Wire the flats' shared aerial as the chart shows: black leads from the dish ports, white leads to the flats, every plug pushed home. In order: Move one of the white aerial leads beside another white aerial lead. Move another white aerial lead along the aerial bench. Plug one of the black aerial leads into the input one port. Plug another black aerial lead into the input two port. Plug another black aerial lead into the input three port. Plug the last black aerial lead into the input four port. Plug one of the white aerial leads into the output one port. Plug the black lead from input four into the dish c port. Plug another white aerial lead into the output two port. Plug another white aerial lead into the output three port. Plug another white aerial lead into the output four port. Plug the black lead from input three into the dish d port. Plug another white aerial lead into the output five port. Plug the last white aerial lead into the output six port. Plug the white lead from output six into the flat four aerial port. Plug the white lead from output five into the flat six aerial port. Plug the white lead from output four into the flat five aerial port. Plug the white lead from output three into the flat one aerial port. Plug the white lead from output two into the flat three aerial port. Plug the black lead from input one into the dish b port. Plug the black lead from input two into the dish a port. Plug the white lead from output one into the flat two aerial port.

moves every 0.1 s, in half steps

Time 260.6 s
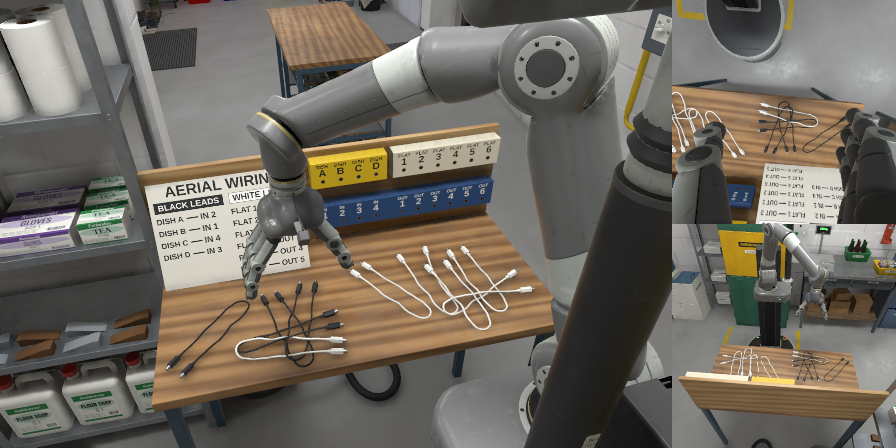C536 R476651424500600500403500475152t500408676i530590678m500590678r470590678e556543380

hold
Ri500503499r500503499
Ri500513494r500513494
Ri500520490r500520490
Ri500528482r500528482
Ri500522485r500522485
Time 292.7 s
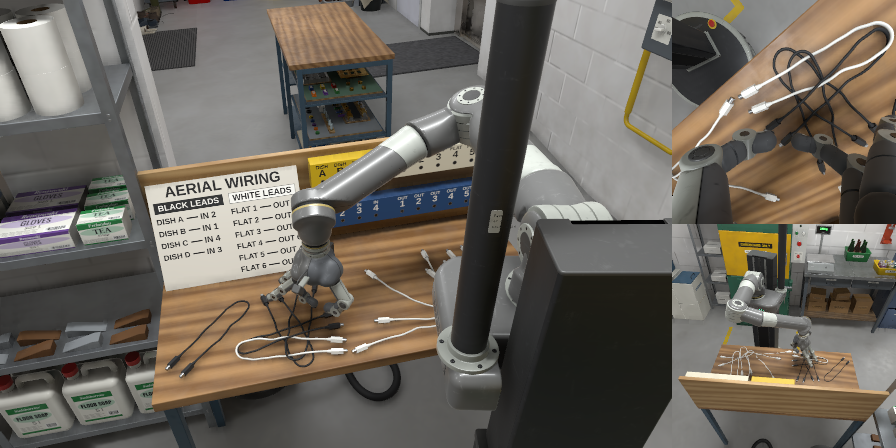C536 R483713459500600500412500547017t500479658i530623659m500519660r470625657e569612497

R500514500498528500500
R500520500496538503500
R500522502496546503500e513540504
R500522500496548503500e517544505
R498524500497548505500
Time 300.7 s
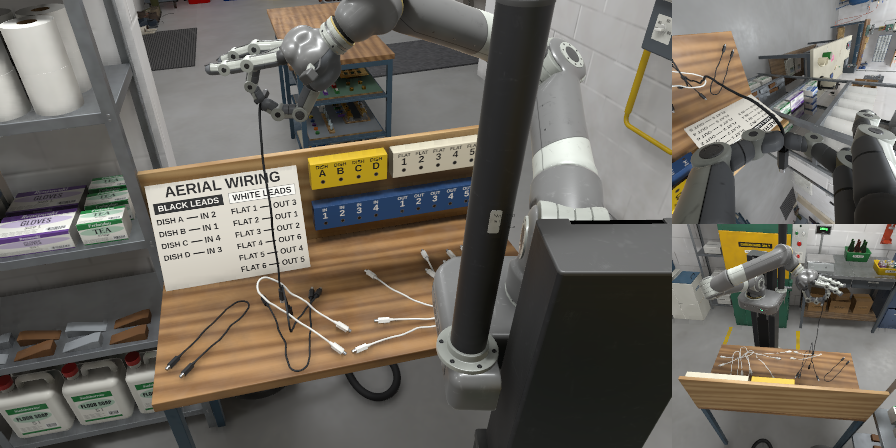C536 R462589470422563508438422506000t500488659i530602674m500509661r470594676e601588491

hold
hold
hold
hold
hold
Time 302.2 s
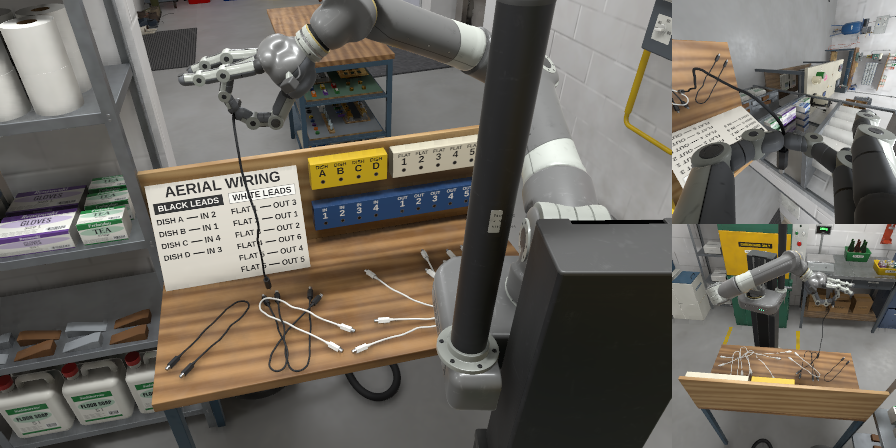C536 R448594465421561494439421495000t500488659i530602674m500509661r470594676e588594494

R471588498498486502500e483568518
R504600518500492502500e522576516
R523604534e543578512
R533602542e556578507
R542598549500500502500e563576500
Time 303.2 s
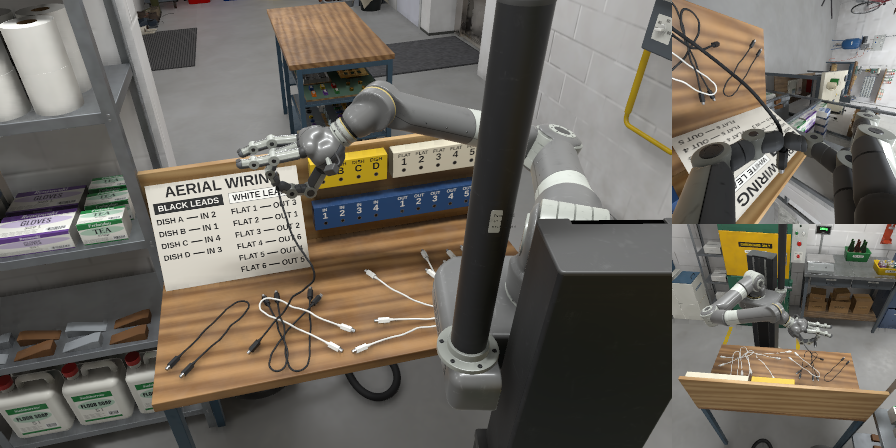C536 R463647488419558487443418491000t500488659i530602674m500509661r470594676e613636493

R551600563498502502500e556574464
R549602562499502504500e549572462
R546604558499500504500e543566461
R546606556499500504500e540544466
R541602551501502504500e540514474
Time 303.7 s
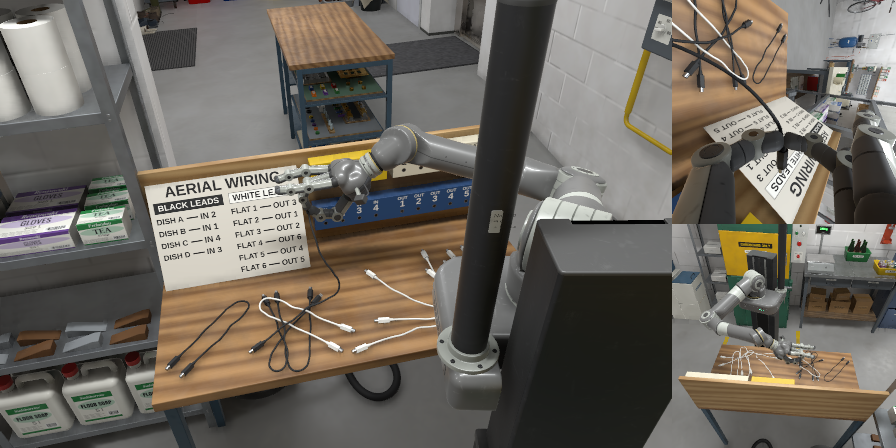C536 R477676505416553487447415492000t500488659i530602674m500508661r470594676e627655482

R538598546501504504500e533502481
R534596538501504504500e526496487
R529594535503506504500e520494490
R527590533503508504500e514502489
R525584534503506504500e507508493
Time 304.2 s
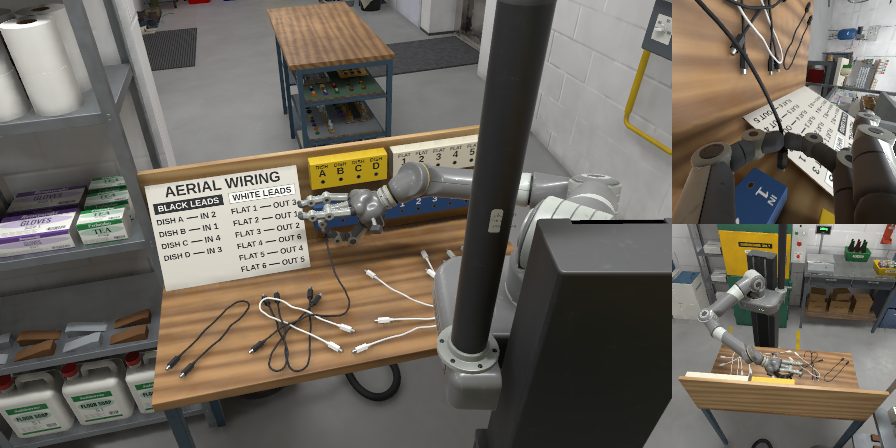C536 R486702516413549492451413493000t500488659i530602674m500509661r470594676e633656477

R515566536502504502500e494506501
R504544540502504500500e485500509
R495524538e479492516
R494514534e481486518
R498506521e488488513
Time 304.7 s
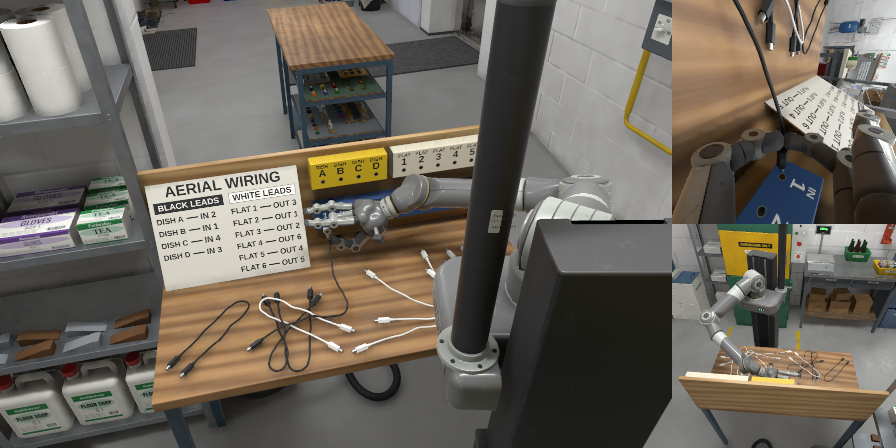C536 R487714526413548494452413493000t500488659i530602674m500509661r470594676e629656480

Re498494502
hold
hold
hold
hold
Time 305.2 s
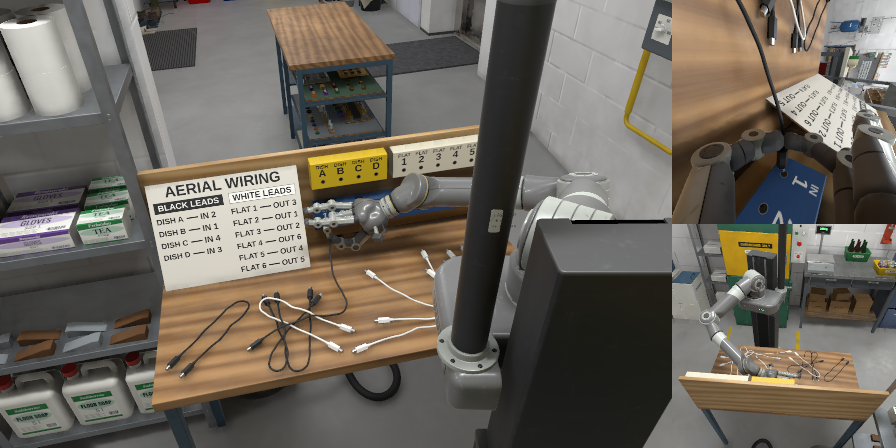C536 R487714527413549495452413493000t500488659i530602674m500509661r470594676e629655480

hold
hold
hold
R497498505500494500500
R494496511500490502500
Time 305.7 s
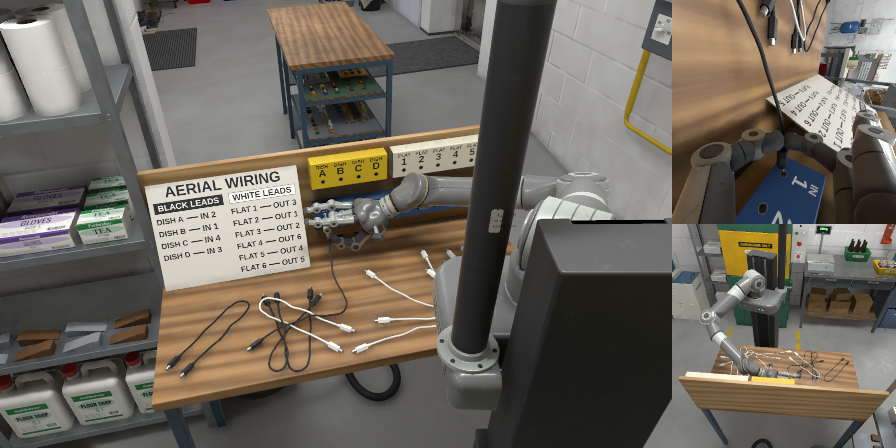C536 R487714527413549493452413492000t500488659i530602674m500509661r470594676e628655481

R494498513500492502500
R496498511
R498500511
R496502509
R500500512502506500500
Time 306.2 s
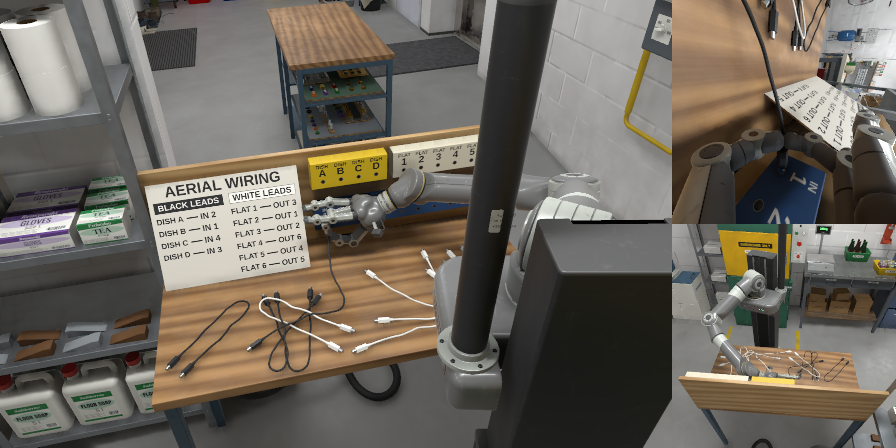C536 R485714530413548490453412490000t500488659i530602674m500509661r470594676e624657482

R505498513504510501500t500514491i500506496m500479486
R507496515506510501500t500511493m500484490
R505498517504508501500t500509494i500508495m500487492r500503499
R502500518t500506496i500510493m500491495r500508496
R500500520502502500500t500505497i500512492m500493496r500512494
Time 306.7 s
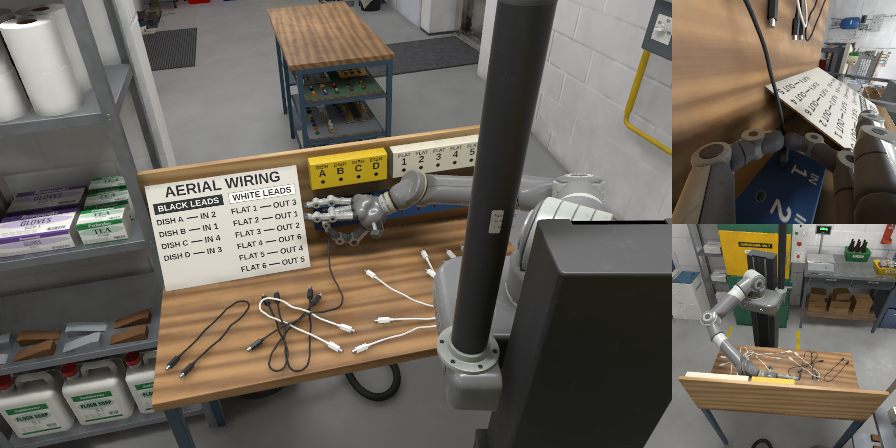C536 R486714532412548497453412491000t500488659i530606672m500509661r470597675e626657481

R501498524i500511492r500514492
R499498527i500511492r500512493
Rr500509495
Rm500491495r500505497
Rt500506496r500501499
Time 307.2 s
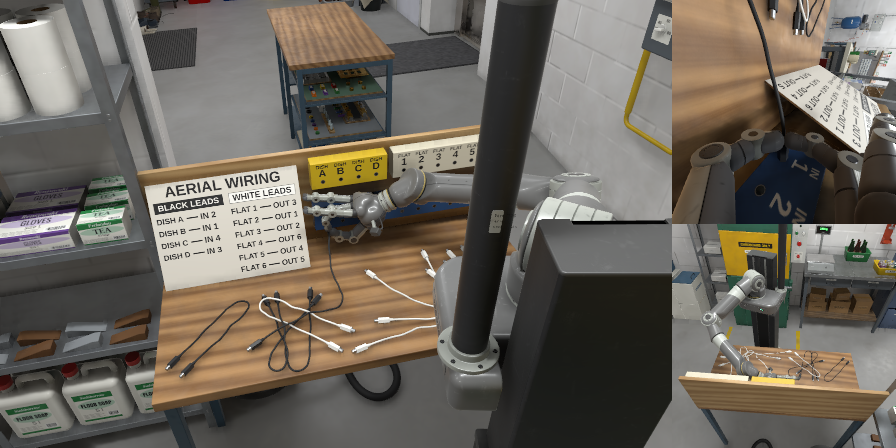C536 R486713535412548497453412490000t500488659i530617663m500510661r470615665e625656482

Rt500507496m500490494r500503498
R501500506
R502500502i500499501m500488493r500506495
R502500500t500508495m500487493r500503497
R502500498
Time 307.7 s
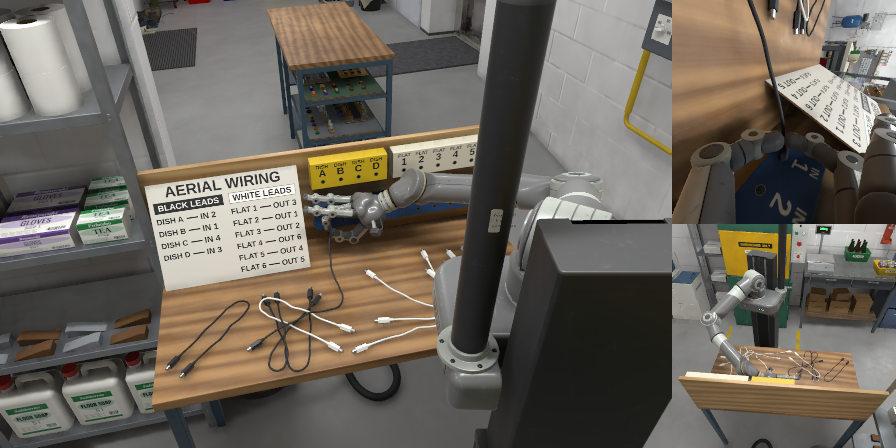C536 R486713534412548498453413490000t500488659i530618663m500510662r470613667e626656482

Rt500509495i500498501m500486492r500503498
R502500498t500509494i500497502m500485491r500503498
Rt500510494i500496503r500501499
Rt500510493i500492505m500484490r500498501
hold
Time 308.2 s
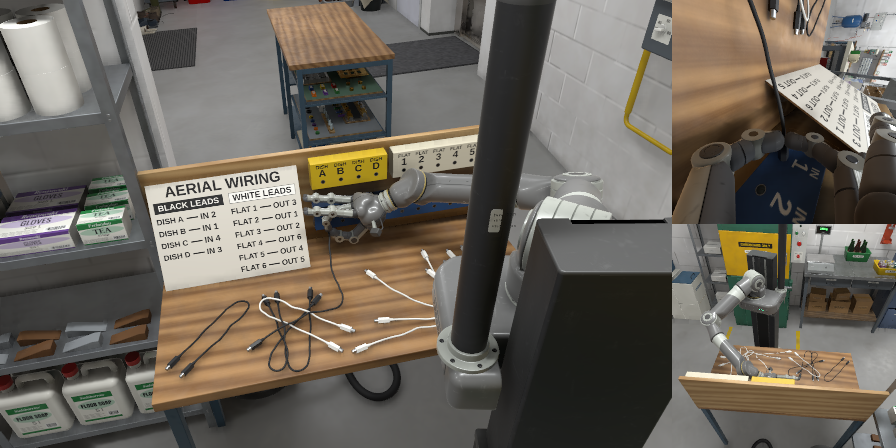C536 R486713534412548498452413490000t500488659i530613667m500510662r470612667e626656482

Rt500506495i500499501m500489493r500503498
Rt500497498i500511492m500500497r500509493
Rt500491499i500514489m500508498r500511491
Rt500490500i500509492m500510499r500506495
Rt500492500i500508493
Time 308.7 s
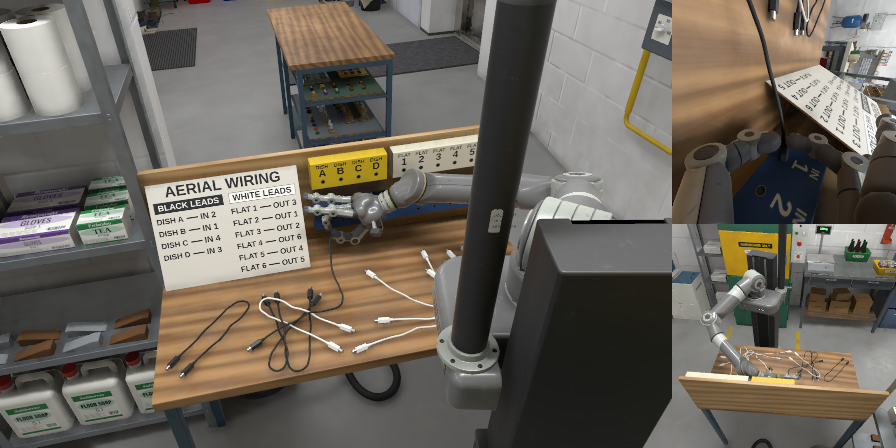C536 R486713534412548498452413490010t500482658i530620661m500515660r470618663e626656482

Rt500497500r500505496
Rm500501500r500505496
R502498498r500504496
R515492491
R530486486r500503497
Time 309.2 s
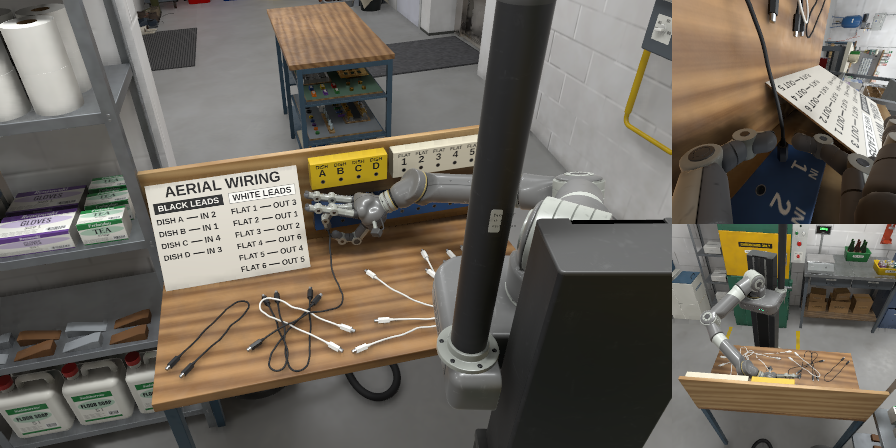C536 R487713533412548498452413490017t500479658i530625657m500519660r470622660e627655481

R537482480502498498500
R533482471500496492500
R520488457501492475500e513430516
R506494446506486460500e485406536
R491498434509478451500e452400548
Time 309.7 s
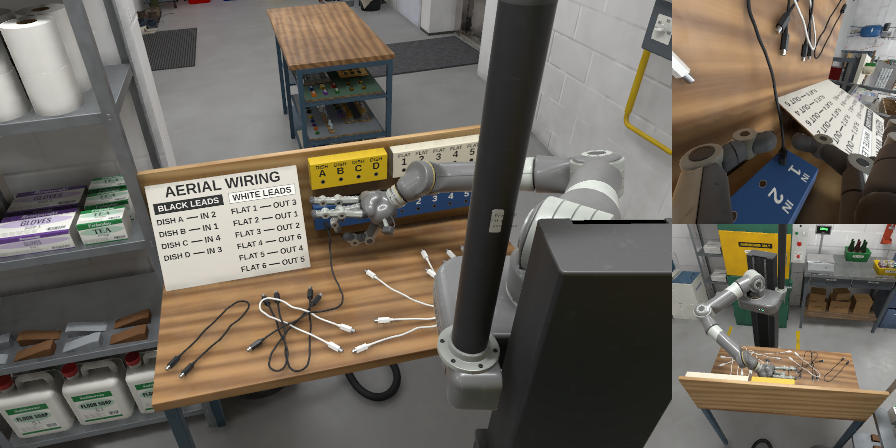C536 R494709523422562494439422485017t500479658i530625657m500519660r470622659e633640483

R482500428510474447500e423388554
R471500428514468446500
R461502426516458448500
R451504426517452452500
R445504429518450458500e339430520
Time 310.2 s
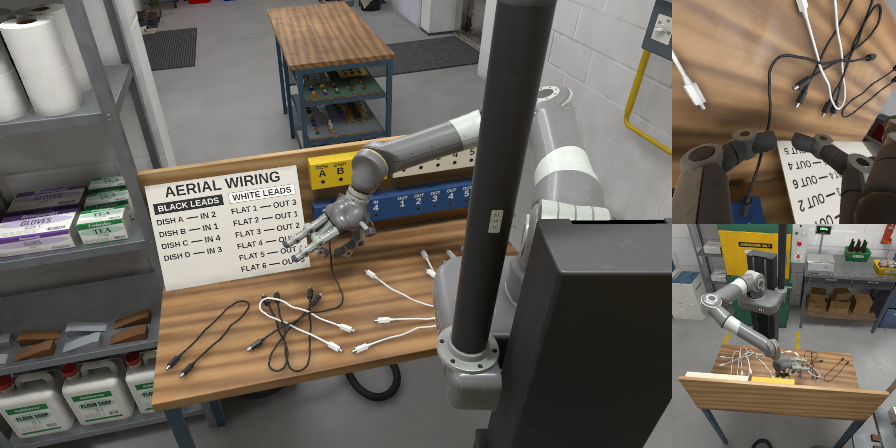C536 R487711503463592486421461452017t500479658i530625657m500519660r470622659e602611496

R444504432519450462500e342448505
R446504435522452465500
R451504438523458471500
R466502452520470478500
R482500469515482485500
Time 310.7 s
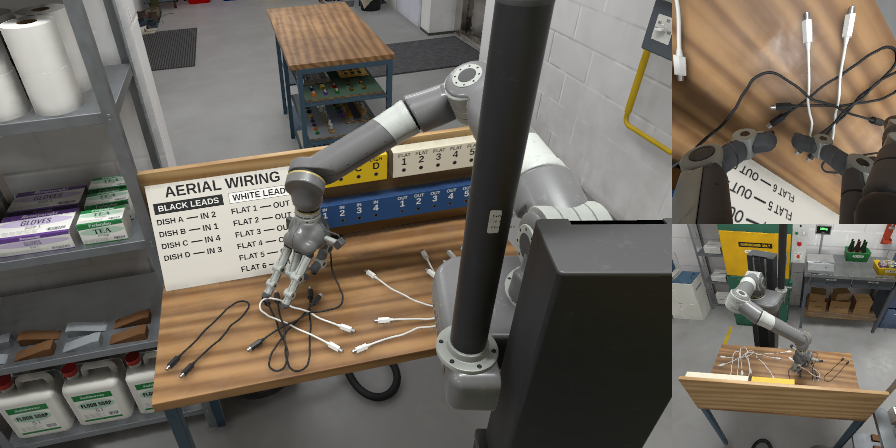C536 R474713487497600497442496419017t500479658i530625657m500519660r470622659e564598493

R493498487
R499500496
hold
hold
R500512500t500495500m500505500
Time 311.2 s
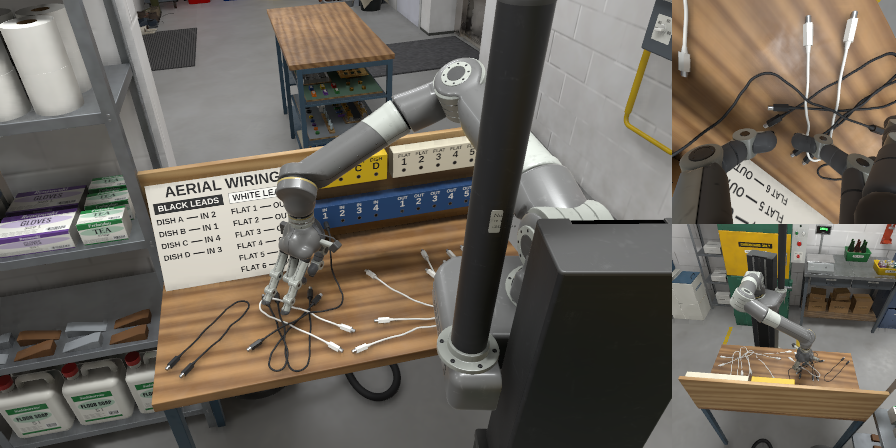C536 R473713485500600500444500417017t500479658i530625657m500519660r470622659e560596492

R500526500t500486500m500513500
R500532500t500486501m500514500
R500532500t500489501m500510500e495526505
R500530498
R500530500500502500500
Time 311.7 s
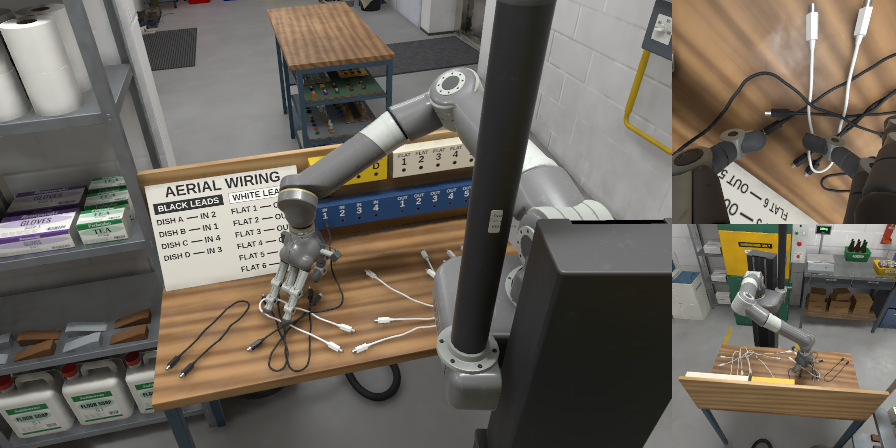C536 R473721485500600500444500417045t500465659i530625657m500533660r470622659e558602493

R500530500t500499499
R500530500
R500530500
R500528500
R500528500
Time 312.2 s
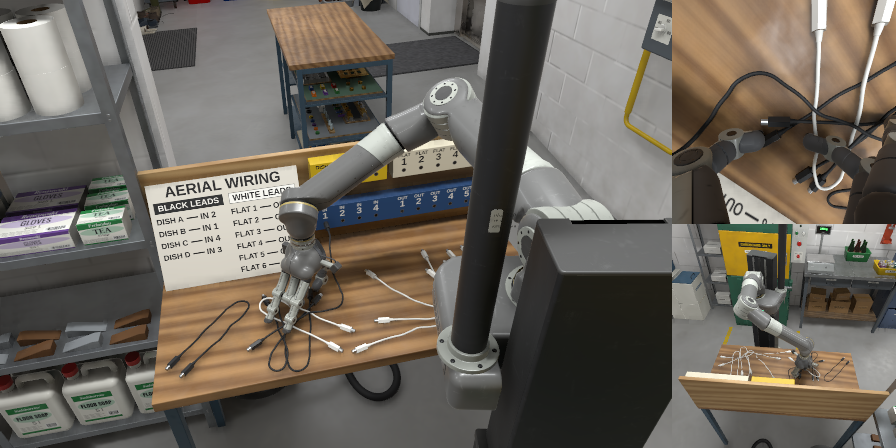C536 R473729485500600500443500418046t500464658i530625657m500534660r470622659e556607493

R502524500e498520502
R502514500e505514503
hold
Ri500499501
hold
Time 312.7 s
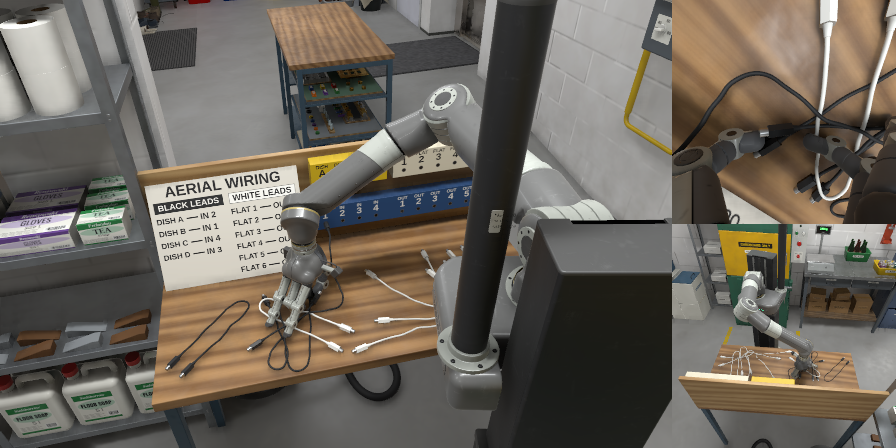C536 R473732485500600499443499418046t500464658i530626656m500534660r470622659e556610494

Ri500498502
hold
hold
Ri500498502
Rm500499500
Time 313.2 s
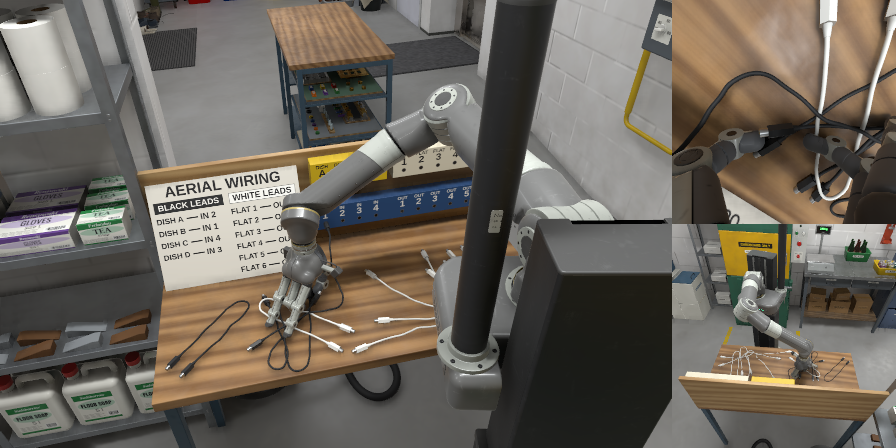C536 R473732485500600499443499418046t500464658i530625656m500534660r470622659e556610494

hold
Ri500498502
hold
Rt500501500m500497500r500502498
Rt500503500i500499500m500495500
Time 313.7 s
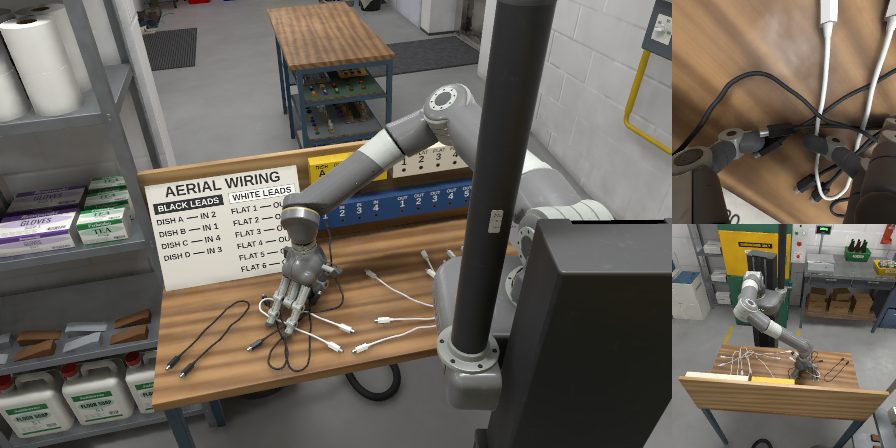C536 R473732485500600499443499418045t500464658i530625657m500533660r470622659e556610494

Rm500495500
Rt500506500m500495500
Rt500506500m500495500
Rm500495500
Rt500504500m500495500
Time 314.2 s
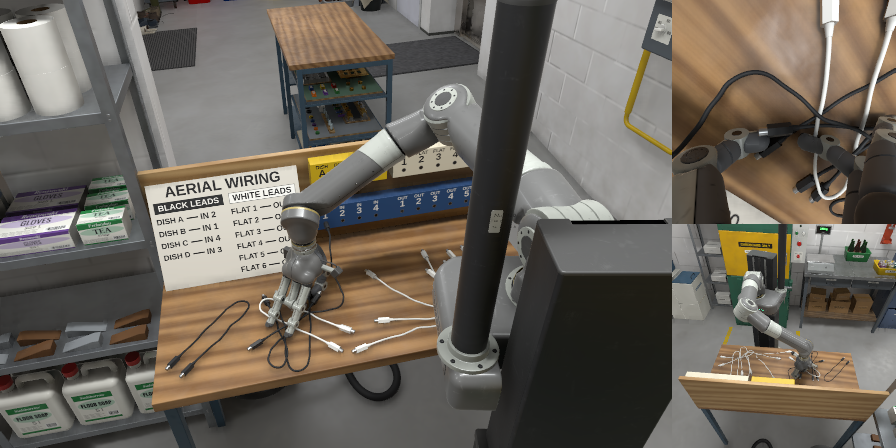C536 R473732485500600499443499418032t500471658i530622659m500526660r470621660e556610494

Rt500503500m500495500
Rt500503500m500495500
Rt500503500m500495500
Rt500504500m500495500
Rt500504500m500495500
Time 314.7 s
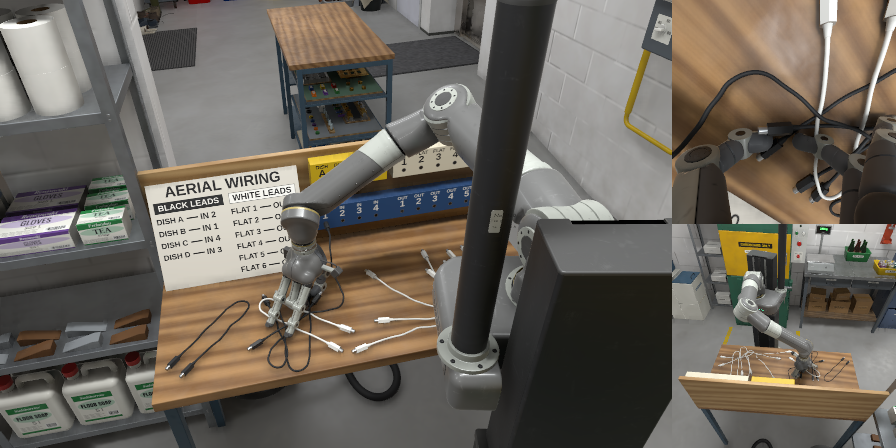C536 R473732485500600499443499418022t500474658i530622659m500520660r470621660e556610494

Rt500504500m500495500
Rt500504500m500495500
Rt500500499m500494499
Rm500494499
Ri500503497m500494499
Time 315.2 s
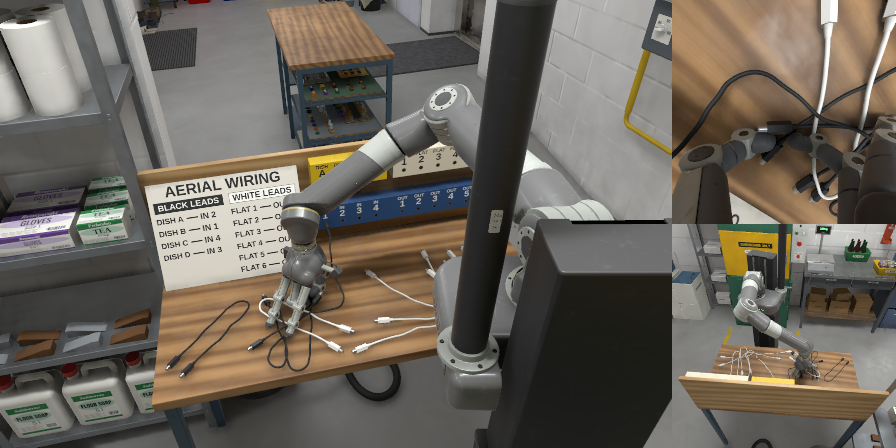C536 R473732485500600499443499418014t500477658i530622660m500514661r470621660e556610494

Rm500494500
Rm500494499
Rm500494499
Rm500494499
Rm500494499
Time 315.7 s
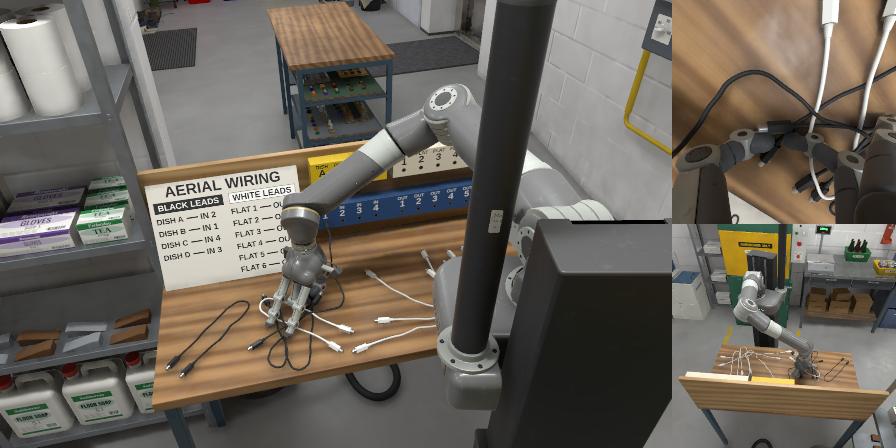C536 R473732485500600499443499418010t500476658i530622660m500509661r470621660e556610494

Rm500494499
Rt500505499i500502498m500495497
Rt500506499i500501500m500494496r500501499
R500496500t500506499i500499500r500499500
R500486500t500505499i500498501m500495497
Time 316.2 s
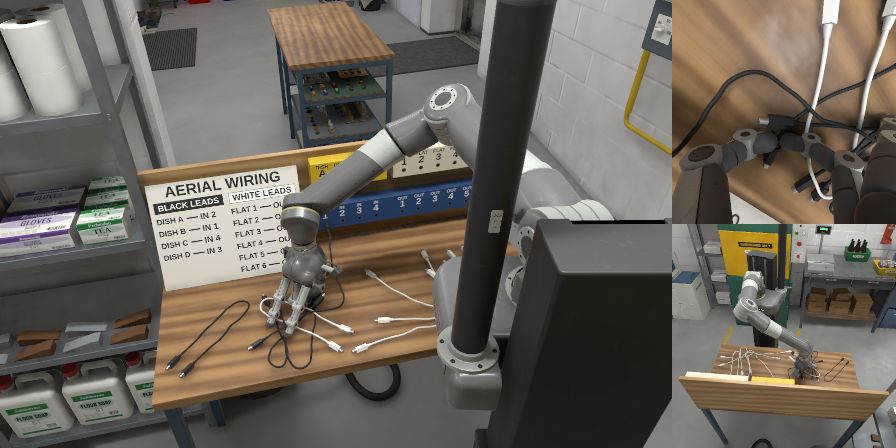C536 R473732485500600499443499418001t500480657i530622659m500505660r470620662e556610494

R500472500t500504499i500495504m500495497r500500499
R500462502i500496504m500495498
R500460500i500495504r500503497
R500466500t500503499i500495504r500503497
R500480500i500498502m500495497r500503497
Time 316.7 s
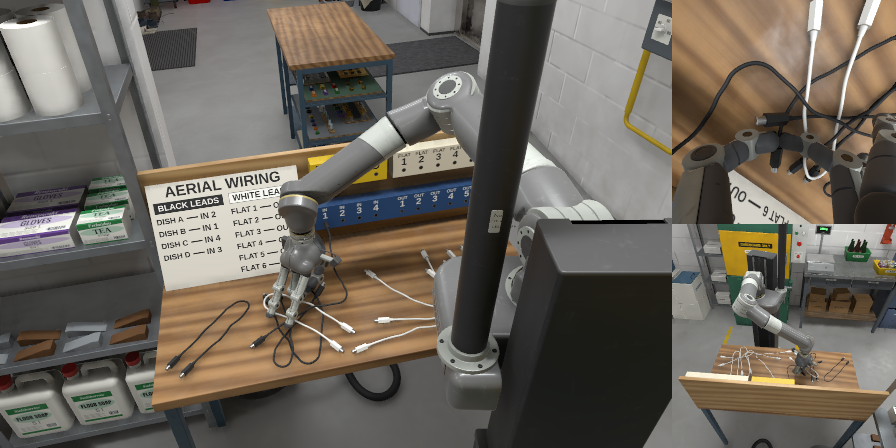C536 R473723485500600500443500418000t500482657i530615665m500504660r470613666e557603493

Rt500504499i500497502r500504497
Ri500498501
Ri500499500
Ri500499501m500494497
R502496500
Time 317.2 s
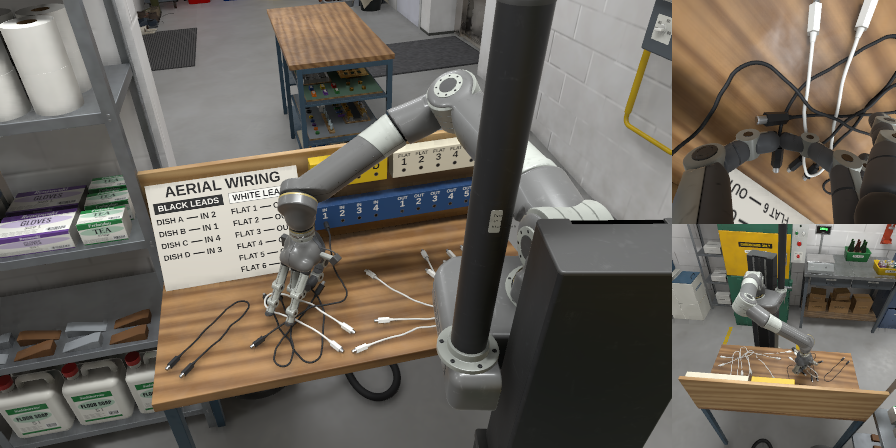C536 R473722485500600500443500418000t500483658i530613666m500504660r470616665e558602493

R502478500498502502500i500499501e511494502
R500454500496504503500i500500499e525484503
R502424502493506505500i500502499r500502498
R502398500489510508500i500501499
R500380498482514512500e566458501
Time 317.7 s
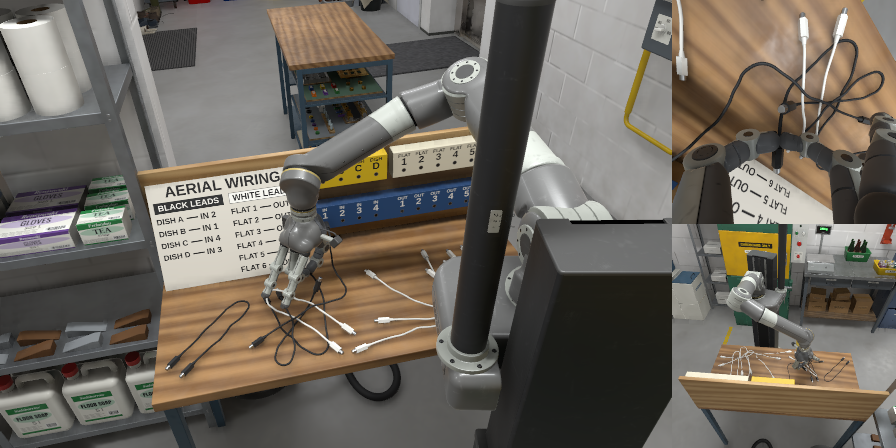C536 R473706485495600495439493421000t500483658i530615665m500504661r470614666e566595493

R499372496475516517500i500503497r500504497e580474504
R499370496472518524500t500504498i500508494r500505496e591486504
R499370494469518527500r500506495e594494502
R500368492471518526500e587500499
R498370492473518526500i500504497e577504497
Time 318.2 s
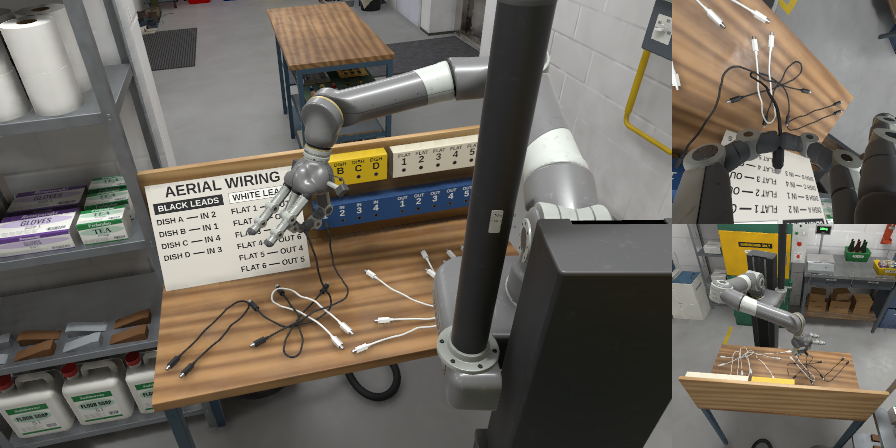C536 R472670483471592474432462437000t500483658i530618663m500504660r470616665e589590493

R496370493476518523500e566502495
R496368493480516522500e553496491
R496370489483516520500e544486487
R498370488485516517500e536484487
R498368488487514517500e532484487
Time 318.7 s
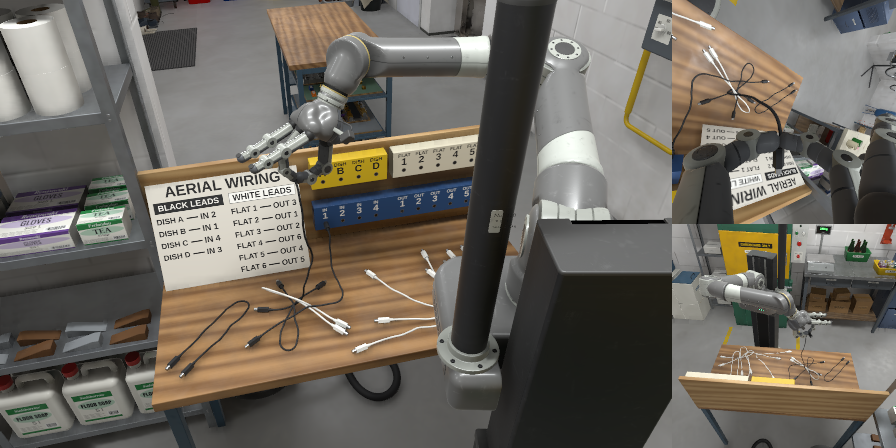C536 R471633480449579467434439456000t500483658i530619662m500504660r470616665e604587489

R496368491487514519500e528484486
R496370489487516519500e524486487
R496370489489516518500
R492376479489516518500
R485388466489518518500m500494497
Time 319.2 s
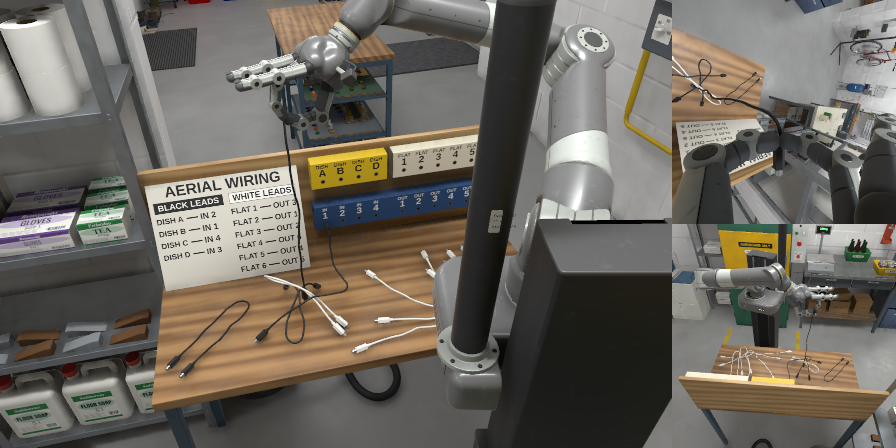C536 R470597477432566469440425473000t500483658i530619662m500503660r470616665e610580485

R487428474494514513500t500505498m500493496r500503497
R496474489t500506497i500499500m500492495r500503498
Rr500502498
R501502504498500502500t500507497i500499500m500491495
R500500500m500490494r500502498
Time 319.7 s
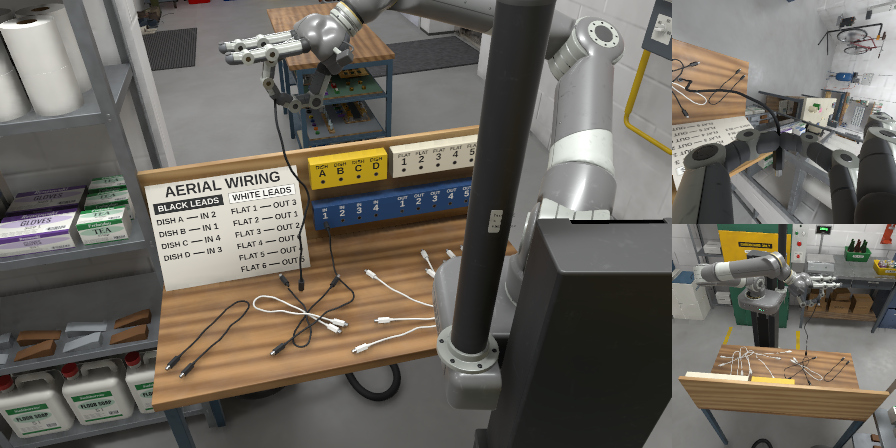C536 R468588474426561472443421478000t500483658i530613667m500503660r470614666e612577483

Rt500508496i500503497m500489493r500503498
Ri500504497r500503498
Rt500508495i500504497m500488492
Rt500509495i500504497m500487491r500501499
Ri500503498m500486491
